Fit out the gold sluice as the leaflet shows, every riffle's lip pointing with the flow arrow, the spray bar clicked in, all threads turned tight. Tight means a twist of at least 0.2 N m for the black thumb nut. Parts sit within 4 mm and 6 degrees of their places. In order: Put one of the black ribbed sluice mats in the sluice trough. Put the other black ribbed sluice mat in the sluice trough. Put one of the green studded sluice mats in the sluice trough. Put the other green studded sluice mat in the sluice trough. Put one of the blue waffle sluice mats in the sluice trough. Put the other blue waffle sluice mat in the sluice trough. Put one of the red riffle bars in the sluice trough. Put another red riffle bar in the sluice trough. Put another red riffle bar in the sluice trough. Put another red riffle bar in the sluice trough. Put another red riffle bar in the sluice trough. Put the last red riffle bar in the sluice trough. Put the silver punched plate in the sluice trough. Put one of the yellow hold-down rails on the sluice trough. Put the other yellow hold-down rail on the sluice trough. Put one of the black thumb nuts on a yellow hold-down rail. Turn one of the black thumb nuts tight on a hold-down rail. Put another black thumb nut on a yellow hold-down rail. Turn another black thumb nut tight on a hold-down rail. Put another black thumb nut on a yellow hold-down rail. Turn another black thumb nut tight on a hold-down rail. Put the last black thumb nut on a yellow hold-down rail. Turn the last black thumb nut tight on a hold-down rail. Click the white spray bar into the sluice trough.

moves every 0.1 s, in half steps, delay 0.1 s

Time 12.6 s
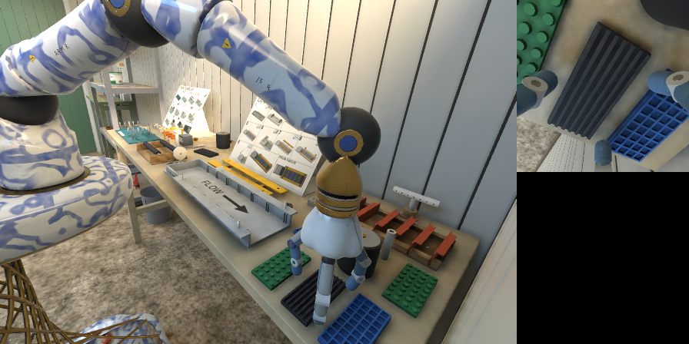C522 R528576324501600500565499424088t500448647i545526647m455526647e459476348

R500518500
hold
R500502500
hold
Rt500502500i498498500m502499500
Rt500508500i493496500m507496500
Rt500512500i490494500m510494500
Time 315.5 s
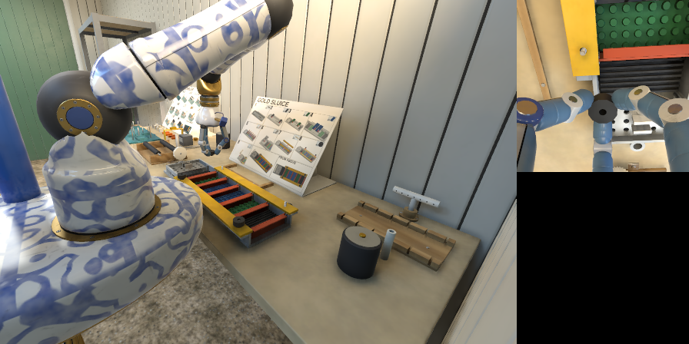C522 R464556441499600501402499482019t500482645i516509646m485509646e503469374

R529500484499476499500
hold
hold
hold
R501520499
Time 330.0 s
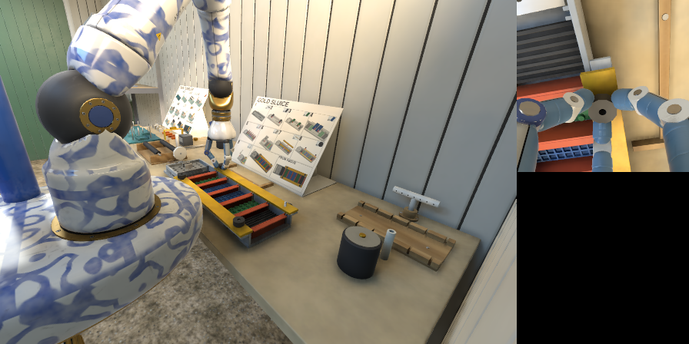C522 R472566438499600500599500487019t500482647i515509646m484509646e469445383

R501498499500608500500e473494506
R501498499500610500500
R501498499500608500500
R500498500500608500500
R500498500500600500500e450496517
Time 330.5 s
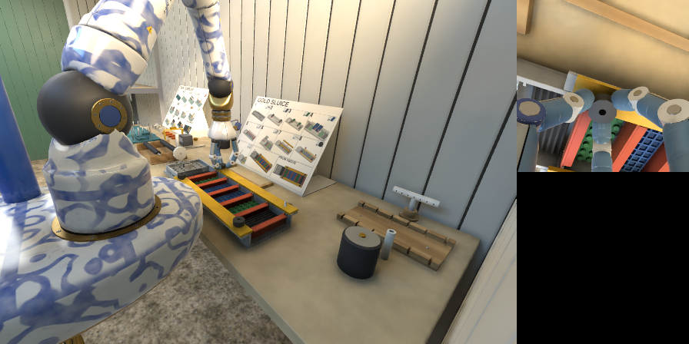C522 R472566438500600500540500408019t500482647i515509646m483508647e461443385

R500498500501562499500i486492492m516490490
R500498500501522499500
hold
Rt500509496i491495495m511492494
Rt500507496i492496496m509493495
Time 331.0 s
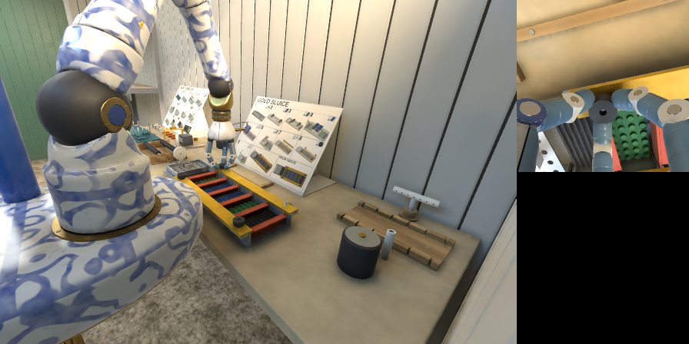C522 R472567438500600500492500400019t500483647i515509646m484509646e454443387

Rt500503499i497498499m503498499
Rt500499500i500500499m499500500
Rt500499500i501500500m499500500
Rt500498500i501501500m499501500
Rt500498500i502501500m499501500
Rt500495500i504502500m496502500
hold
Rm498501500
hold
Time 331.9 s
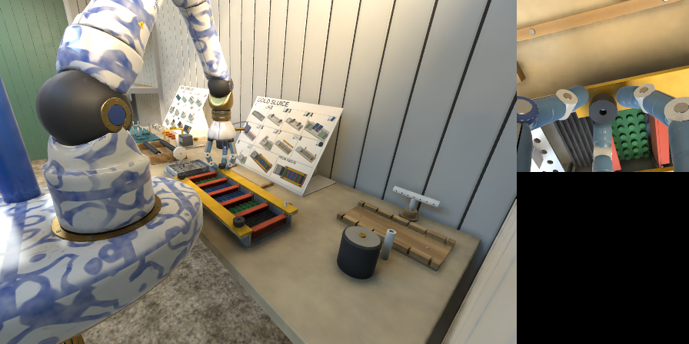C522 R472566438500600500493500400032t500476647i520512646m478512647e454443387

R500500500499492499500
R500500500499454499500e494500503
R500500500500414500500
R500498500500396500500
R501498499500392500500
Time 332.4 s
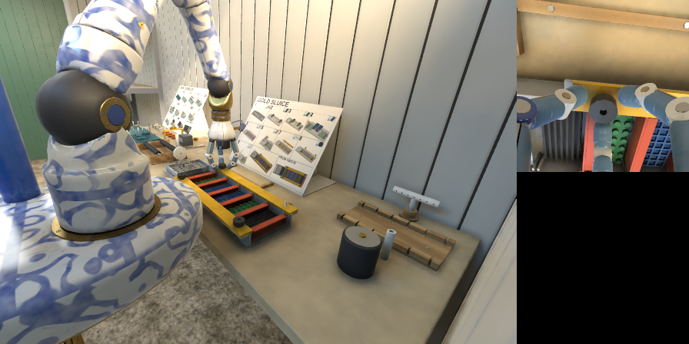C522 R472566438500600500536500407033t500476647i521512646m478512647e455443387

R500500500499392499500
R500500500499392499500
R500500500500390500500
R501500499499392501500
R500500500499392501500
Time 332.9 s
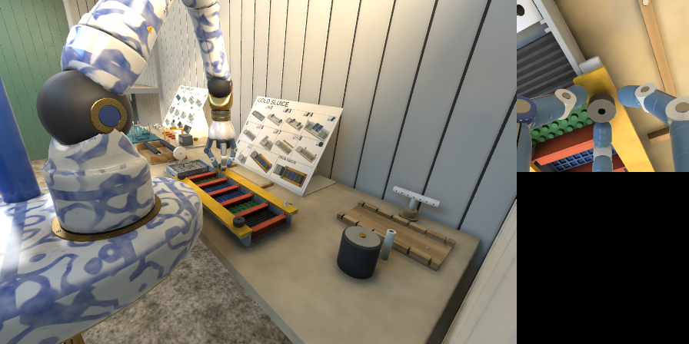C522 R472566438500600500599500483033t500476647i521512646m478512647e462443385

R500500500500392500500e537508487
R500500500500392500500
R501500499500392500500
R500500500500392500500
R500500500500392500500
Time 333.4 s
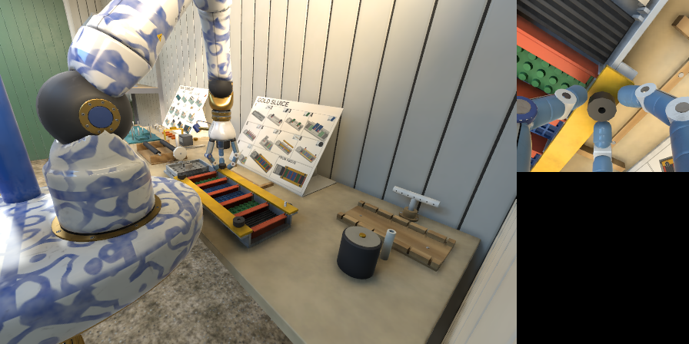C522 R472566438500600500566500575033t500476647i521512646m478512647e471445382

R500500500500390500500
R500500500499392499500e539516489
R500500500499392499500
R500500500500392500500
R500500500500390500500
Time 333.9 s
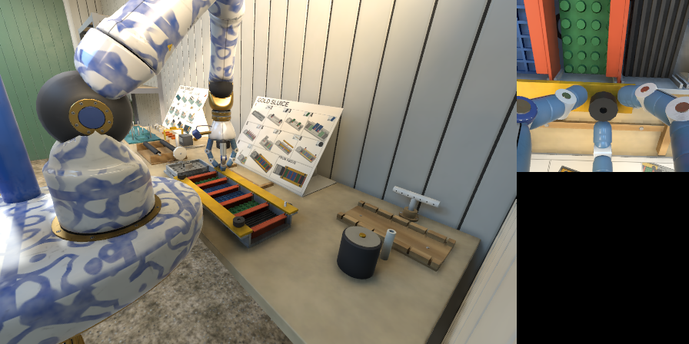C522 R472566438500600500469500595033t500476647i521512646m478512647e480449379

R499500499500392500500
R500500500500392500500e539526489
R500500500500392500500
R500500500500392500500
R500500500499392499500
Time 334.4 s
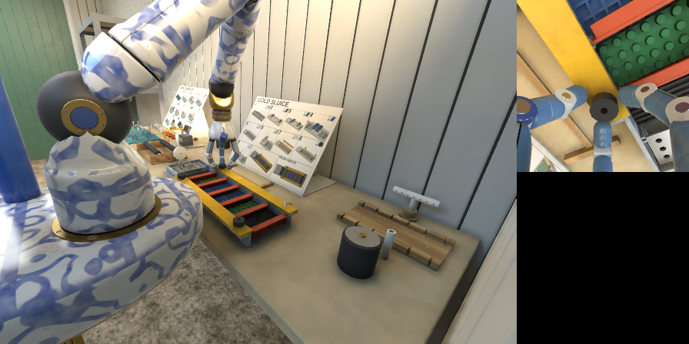C522 R472566438499600500403499522033t500476647i521512646m478512647e490455376

R501500499500392497500e536530491
R499500499500392500500
R499500499500392500500
R500500500500400500500t500504500i498499501m503498500
R500500500500436500500t500506500i496498501m505497500
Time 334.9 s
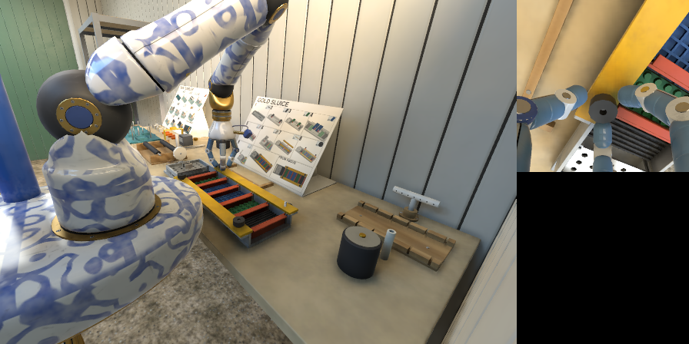C522 R472566438500600500430500429033t500476647i521512646m478512647e499463374

R501500499500478500500t500506500i496498500m505497500
Rt500506500i495497500m505497500
Rt500502499i496498498m504498498
R500500500500500500500t500505497i493496496m508496496
Rt500508496i490494495m511494494
Rt500509496i490494495m512494494
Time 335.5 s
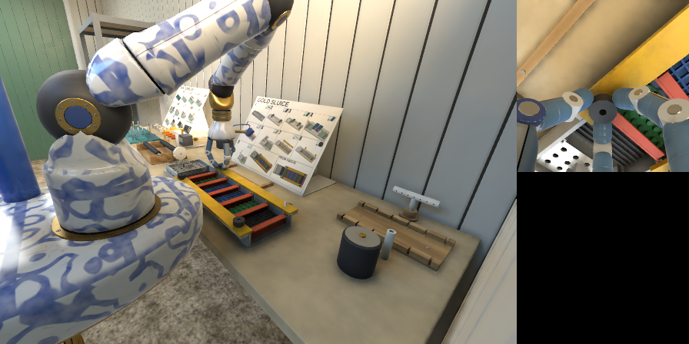C522 R472566438500600500444500417021t500482646i516509646m483510647e501465373

hold
Rm511493494
hold
R500500500500508500500
R500500500500546500500
R500498500500586500500e481478504
R500498500500604500500t500509496i489495494m511492494
R500498500500608500500t500510495i487494493m513491493
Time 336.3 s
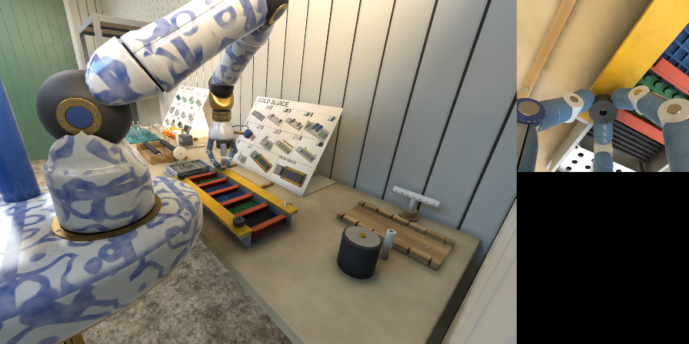C522 R472566438500600500420500440020t500482646i516508646m484510646e499462374

R500498500500610500500t500511494i486493492m514490492
R500498500500610500500t500512494i485492492m515490491e469474507
R501498501500608500500
R501498501500608500500i485493492m514490492
R501498501501608501500
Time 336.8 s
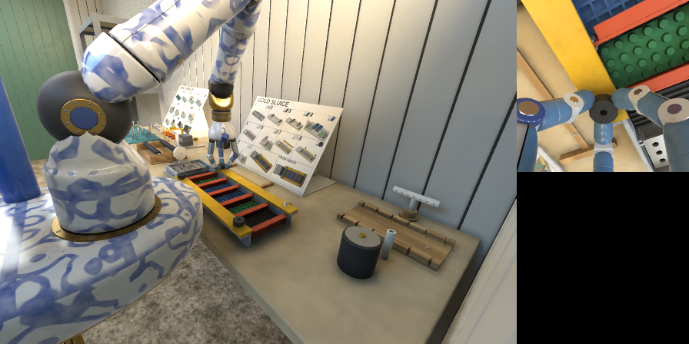C522 R472566438500600500407500537020t500483646i516508646m484510646e490455376

R501498501501610501500
R501498501500610500500
R501498501500608500500e467482511
R501498501500608500500
R501498501500610500500
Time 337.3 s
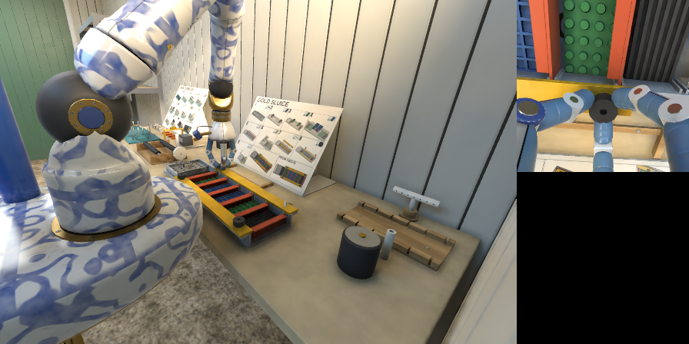C522 R472567438500600500484500599020t500483646i516508646m485509646e480449379

R501498501500608500500
R501498501500608500500i484494492m513489492
R501498501500608500500e470490509
R501498501501608499500
R503498500501610499500
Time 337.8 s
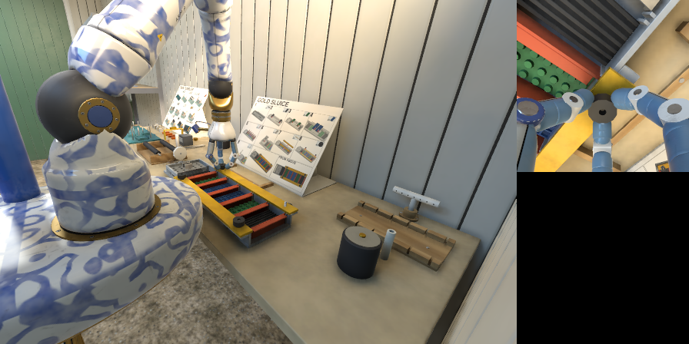C522 R472567438500600500576501565019t500482646i515508646m484508646e471445383

R501498499500610500500
R501498499501610501500
R501498499500608500500
R501498499500608500500e474496508
R500498500500608500500
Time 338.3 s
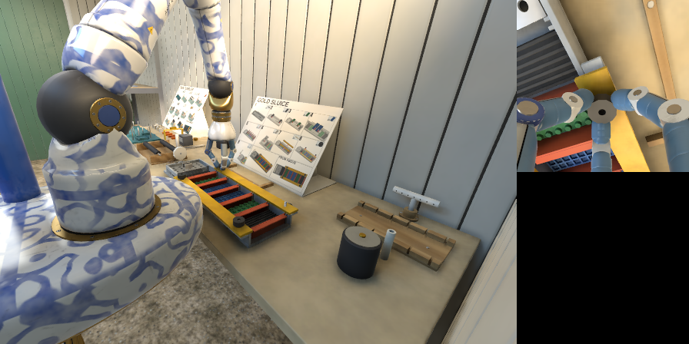C522 R472567438500600500595500467020t500482646i515508646m483508646e462443385

R500498500500608500500
R500498500501610499500
R500498500501608499500i487493493m515491492
R500498500500602500500
R500498500500564500500
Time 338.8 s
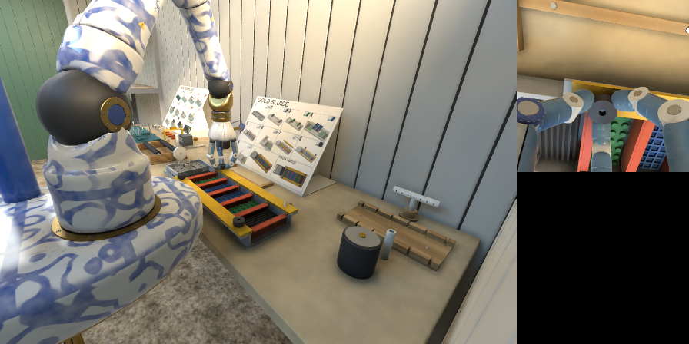C522 R472567438500600500521500402020t500482646i515509646m483508646e454443388

R500498500500522500500
Rt500510495i489493494m513492493
Rt500508497i491495496m510493495
hold
Rt500508496
R500498500
R500496500
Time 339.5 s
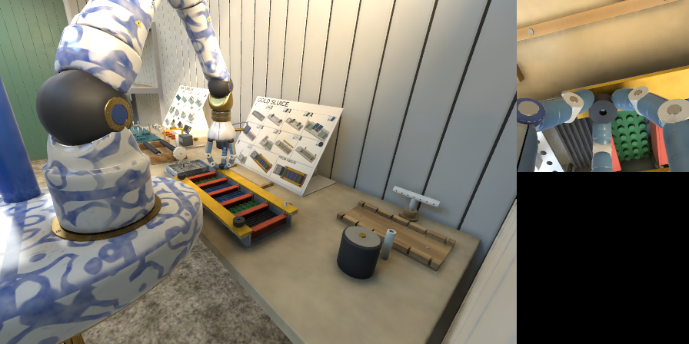C522 R472567438500600500493500400020t500482646i515509646m483509646e451443389

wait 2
Rt500506497i493495496m508495496
Rt500502499i498498499m503498499
Rt500499500i501500500m499500500
Rt500499500i501501500m499501500
Rt500498500i501501500m499501500
Rt500498500i502501500m498501500
Rt500497500i503502500m497501500
Rt500497500
Ri502501500m499501500
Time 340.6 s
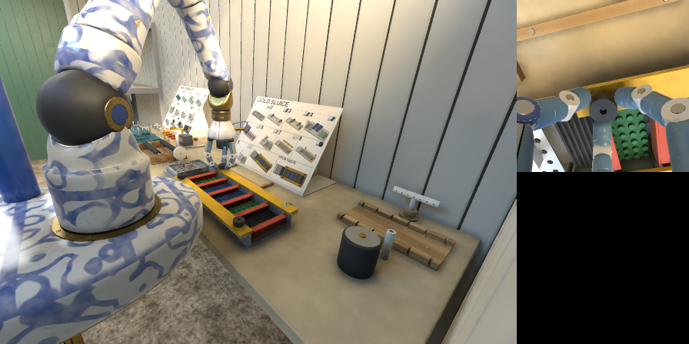C522 R472566438500600500493500400027t500479646i519511647m480511647e451443389

Rt500498500
R500500500500492500500
R500500500500456500500i501500500m500501500
R501500499500416500500
R501500499499398499500
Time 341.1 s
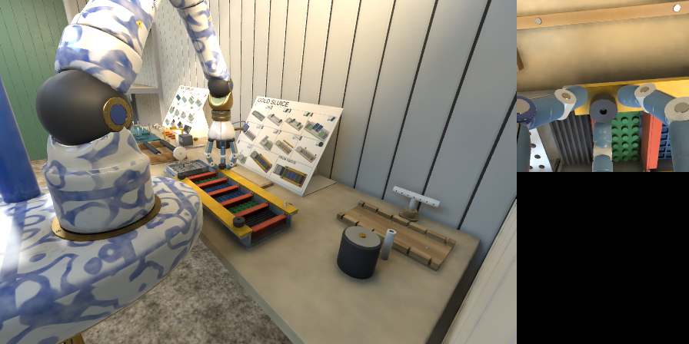C522 R472566438500600500516500401032t500476646i521512647m479512647e452443388

R500500500499394499500
R499500501500394500500
R500498500500394500500
R501498499500394500500
R500500500500394500500
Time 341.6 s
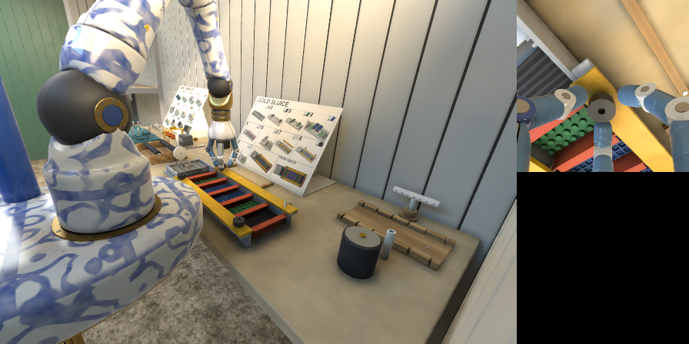C522 R472566438500600500592500460032t500476646i521512647m479512647e459443386

R500500500499394501500e539506489
R500500500499394501500
R501500499500394500500
R500500500500394500500
R500500500500394500500
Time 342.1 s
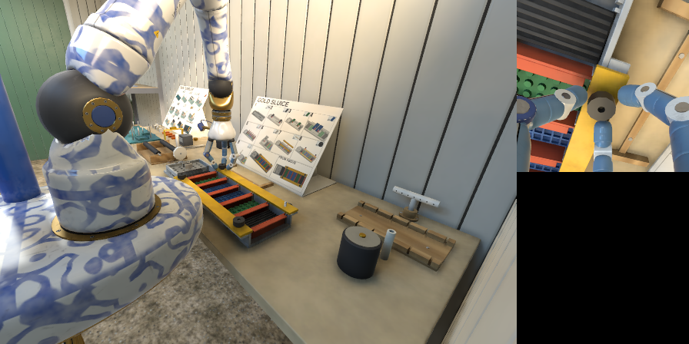C522 R472566438500600500583500556032t500476646i521512647m479512647e468444383

R500500500500394500500
R499500499499394499500e536514489
R500500500499394499500
R501500499500394500500
R500500500500394500500
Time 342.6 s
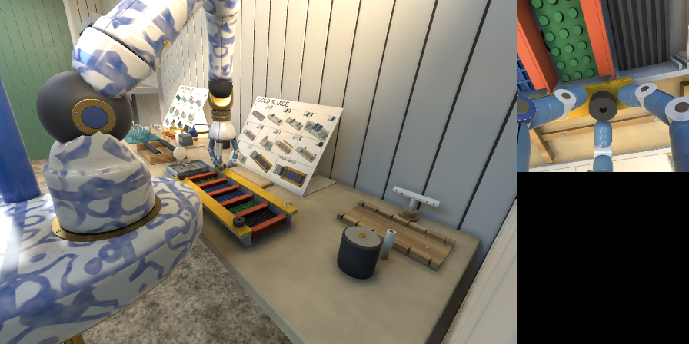C522 R472566438500600500496500600032t500476646i521512647m479512647e477447380

R500500500500394500500
R500500500500394500500
R500500500500394500500e539524489
R499500499500394500500
R500500500499394499500
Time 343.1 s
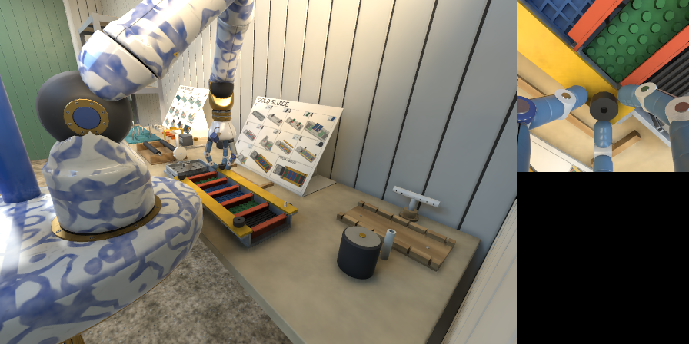C522 R472566438500600500414500550032t500476646i521512647m479512647e487452377

R500500500499394499500
R500500500500394500500e537530490
R499500499500402500500t500502501i497499500m503498500
R499500499500438500500t500504501i495498500m505497500
Rt500505500m505497500
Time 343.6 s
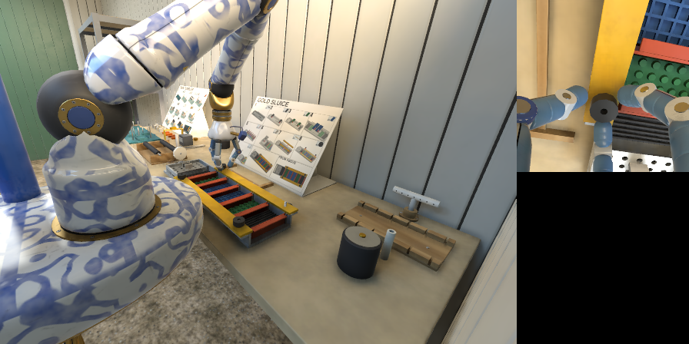C522 R472566438500600500408500460030t500477647i520511647m480512647e496459375

R500500500t500506500i495497500m505497500
Rt500502499i498499499m503498499
Rt500505498i494496497m507496496
Rt500509496i489493494m512493493
Rt500510495i486492493m514492492
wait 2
R500498500500544500500i487492492m514492492
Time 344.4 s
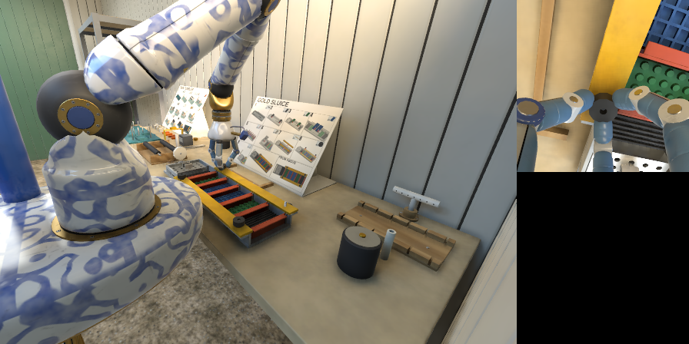C522 R472566438500600500410500456020t500482646i516509646m484509646e496460375

R500498500500588500500t500510495i486492492
R500498500500606500500i485492492m515490491e470474506
R501498499500608500500t500511495
R501498499500608500500
R500498500500606500500
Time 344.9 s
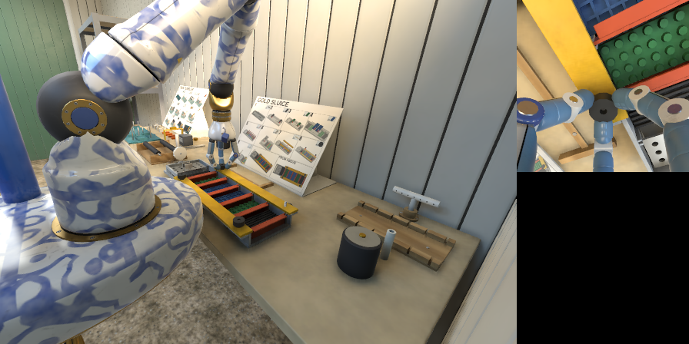C522 R472566438500600500407500537020t500482646i516509646m485509646e490455376

R500498500500606500500
R501498501500606500500e468480510
R501498501500606500500
R500498500501606501500
R500498500500606500500i483493491m514491492
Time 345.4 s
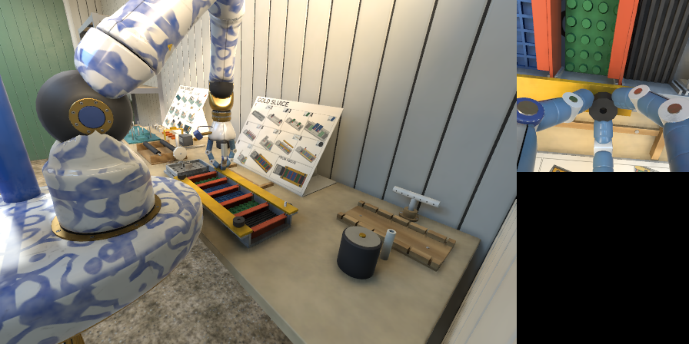C522 R472567438500600500482500598020t500482646i516508646m485509646e480449380

R500498500500606500500
R500498500501608499500
R501498501501606499500e471490507
R501498501500606500500
R501498501501606501500
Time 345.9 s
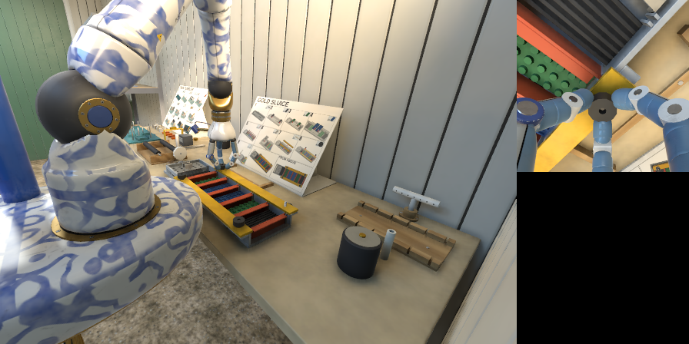C522 R472567438500600500573500568019t500482646i516509646m485508646e471445382

R500498500501606501500
R500498500500608500500t500512494i485494492
R500498500500606500500
R500498500501606499500
R501498501501606499500
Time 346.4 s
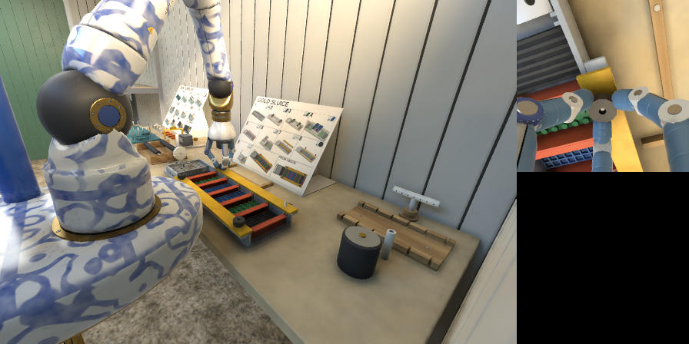C522 R472567438500600500597500475020t500482646i515509646m484508646e463443385

R501498501500608500500
R501498501500606500500e477498508
R500498500500606500500
R501498499501606499500
R500498500501598499500
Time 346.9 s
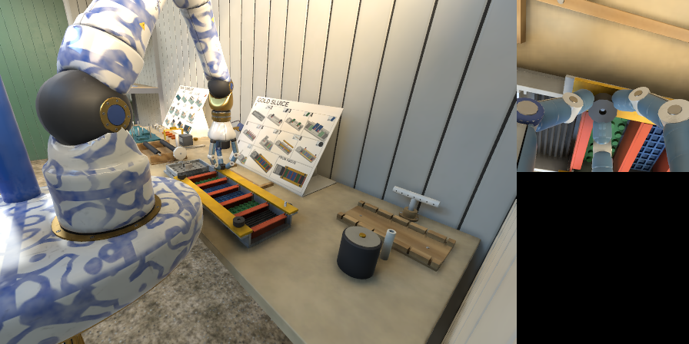C522 R472567438500600500530500404020t500482646i515510646m484509646e455443388

R500498500500560500500t500511495i486492492m516491491
R501498501500522500500
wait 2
Rt500508496i489493494m512493494
Rt500503499i496498498m504498498
Rt500499500i501500500m499500500
Rt500499500i501501500m499500500
Rt500498500i501501500m499500500
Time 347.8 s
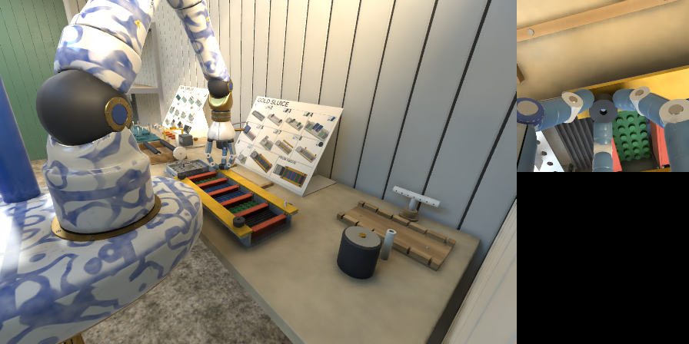C522 R472567438500600500493500400023t500481646i516510646m482510647e451443389

Rt500498500i502501500m499501500
Rt500497500i502501500m498501500
Ri502501500m498501499
hold
Rt500499500i502500500m499501500
R499500499500492500500t500498500i502500500
R500500497500456500500
R501500499500416500500
